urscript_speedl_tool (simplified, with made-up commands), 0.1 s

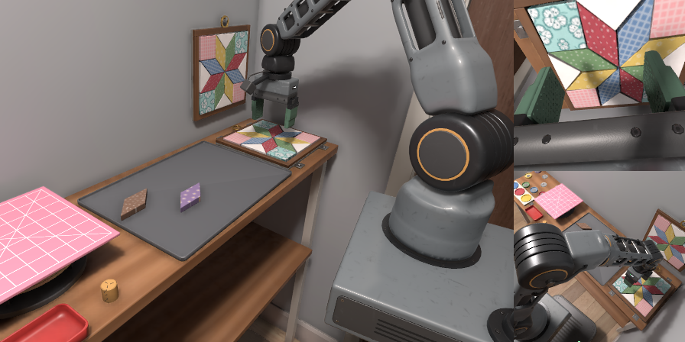R 65 315 880, 1 100 -1, -85 2 53, 83. Camera 409, 4 47 88, 100 -7 0

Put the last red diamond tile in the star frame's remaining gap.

speedl(in_tool([-0.029, -0.078, -0.088, -0.01, 0.02, -1.22]), a=5)
rq_move(0)
